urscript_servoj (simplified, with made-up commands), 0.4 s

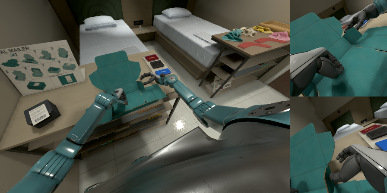R joints 26 26 -9 67 94 -39 6, 606 -251 59, 27 90 -35, 95 -31 -6, 49, tips 14 15 124, 21 79 125, 4 79 125. L joints 44 2 -55 76 17 -53 37, 535 -80 17, 3 -24 -97, -92 38 -12, 0, tips 14 -43 123, 20 -49 125, 5 -47 122. Torso joints 316. Base. Head -27 53. Camera 128 -33 563, 53 -27 -80, -45 -89 0
right: servoj([0.4557, 0.4612, -0.1488, 1.1721, 1.6402, -0.6730, 0.1054])
right: rq_move(124)
right: set_thumb([0.014, 0.015, 0.124])
right: set_index([0.021, 0.079, 0.125])
right: set_middle([0.004, 0.079, 0.125])
left: servoj([0.7634, 0.0410, -0.9594, 1.3235, 0.2936, -0.9302, 0.6420])
left: rq_move(255)
left: set_thumb([0.014, -0.043, 0.123])
left: set_index([0.020, -0.049, 0.125])
left: set_middle([0.005, -0.047, 0.122])
set_torso([0.316])
set_base([0.000, 0.000, 0.0000])
set_head([-0.4696, 0.9298])

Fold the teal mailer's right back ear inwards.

right: servoj([0.5857, 0.4274, -0.2379, 1.0400, 1.6447, -0.8154, 0.2104])
right: rq_move(121)
right: set_thumb([0.016, 0.014, 0.124])
right: set_index([0.021, 0.079, 0.126])
left: servoj([0.7536, 0.0322, -0.9658, 1.2732, 0.2968, -0.8938, 0.6353])
left: set_thumb([0.019, -0.071, 0.109])
left: set_index([0.019, -0.030, 0.115])
left: set_middle([0.005, -0.040, 0.120])
